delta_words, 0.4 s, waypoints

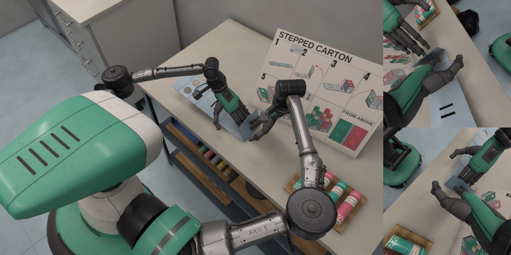R 203 792 490, 35 87 -35, -60 50 62, 63, tips 91 74 70, 27 143 97, 4 161 93, -18 144 99, -39 124 84. L 32 860 643, -21 96 17, -77 -27 58, 62, tips 90 -72 73, 26 -143 96, 4 -155 100, -18 -147 96, -39 -125 83. Base. Camera 878, -8 82 57, 99 10 0

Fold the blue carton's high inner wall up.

R right 25 down 6 near 22 tipaway 0 open 1t501499503i500503496m500497505r500503497l500500499 L right 4 up 4 near 3 tipaway 2 tipleft 3 close 6t500499500i500499500m499510511r500500499l500500500 B500500500
